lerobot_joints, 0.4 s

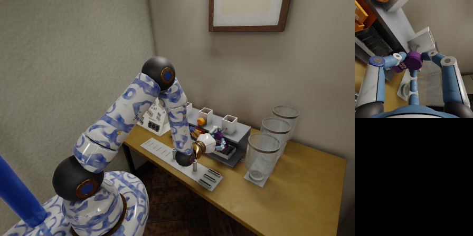R joints 9 51 -9 129 -12 -77 67, 614 -115 191, 97 -7 -22, 5 -87 48, 36, tips 0 -27 146, 23 13 146, -22 12 146. Torso joints 581. Base. Camera -14 -400 716, 65 55 -52, 60 -79 -8
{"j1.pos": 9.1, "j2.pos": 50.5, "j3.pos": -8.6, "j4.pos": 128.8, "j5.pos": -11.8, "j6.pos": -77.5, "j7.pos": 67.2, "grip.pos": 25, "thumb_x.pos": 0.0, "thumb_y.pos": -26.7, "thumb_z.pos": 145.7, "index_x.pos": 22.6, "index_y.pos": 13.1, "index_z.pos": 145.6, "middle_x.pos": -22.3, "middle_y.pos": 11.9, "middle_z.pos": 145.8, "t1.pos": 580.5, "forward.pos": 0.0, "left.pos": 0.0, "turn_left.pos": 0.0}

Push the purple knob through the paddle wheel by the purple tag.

{"j1.pos": 9.1, "j2.pos": 50.6, "j3.pos": -8.5, "j4.pos": 128.0, "j5.pos": -11.8, "j6.pos": -76.8, "j7.pos": 67.3, "grip.pos": 15, "thumb_x.pos": 0.0, "thumb_y.pos": -11.5, "thumb_z.pos": 139.0, "index_x.pos": 4.8, "index_y.pos": 1.4, "index_z.pos": 135.9, "middle_x.pos": -5.0, "middle_y.pos": 0.4, "middle_z.pos": 136.8, "t1.pos": 580.6, "forward.pos": -0.1, "left.pos": 0.0, "turn_left.pos": 0.0}
